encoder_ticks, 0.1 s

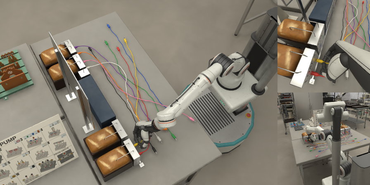R joints -13 42 61 -41 73 107, 845 127 42, 46 37 -81, -5 -90 -44, 0, tips 23 54 154, 26 77 156, 9 62 94, -14 57 84, -30 57 77. Torso joints 351. Base. Camera 1184 589 1583, -29 -42 -86, -86 51 4
1896,2523,2744,1581,2881,3269,0,23,54,154,26,77,156,9,62,94,-14,57,84,-30,57,77,351,0,0,2048

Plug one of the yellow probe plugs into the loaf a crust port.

1898,2541,2713,1579,2894,3256,0,26,66,148,29,64,150,9,62,90,-14,58,82,-30,58,74,351,0,0,2048
